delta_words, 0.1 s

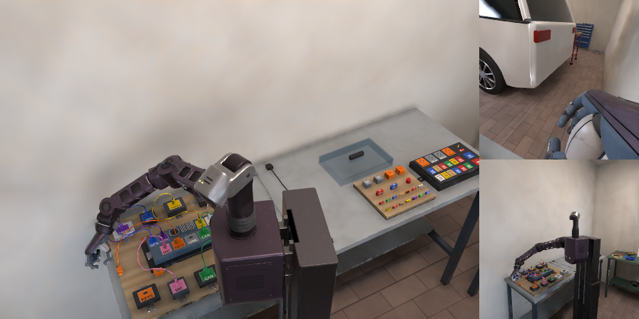R -531 1220 887, 25 83 -50, -88 -1 -47, 8, tips 15 25 91, 15 54 91, 5 37 62, -8 34 55, -18 33 50. Base. Camera 1311, -4 65 75, 100 6 0

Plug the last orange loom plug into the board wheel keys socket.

R right 13 down 29 away 48 cw 4 open 1t500500500i500499500m499500500r500500500l500500500 B500500500
